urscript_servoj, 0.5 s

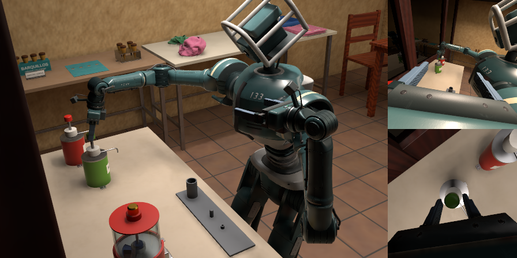R joints 81 61 -73 77 -105 85 35, 562 -447 1022, 25 -9 -96, -33 -94 0, 48. L joints 31 39 42 137 -50 88 -3, 243 216 1301, 24 -97 -7, -97 -23 -8, 110. Torso joints 432. Base. Camera 847 1059 1751, -40 -80 -44, -88 47 -5
servoj([1.4094, 1.0596, -1.2795, 1.3517, -1.8364, 1.4756, 0.6100]) # right
rq_move(144) # right
servoj([0.5413, 0.6774, 0.7257, 2.3931, -0.8653, 1.5370, -0.0492]) # left
rq_move(0) # left
set_torso([0.432])
set_base([0.000, 0.000, 0.0000])

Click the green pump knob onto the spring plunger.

servoj([1.4943, 1.1140, -1.2495, 1.4696, -1.8012, 1.6038, 0.6579]) # right
rq_move(116) # right
servoj([0.5352, 0.6716, 0.7299, 2.3960, -0.8656, 1.5407, -0.0519]) # left
set_torso([0.434])
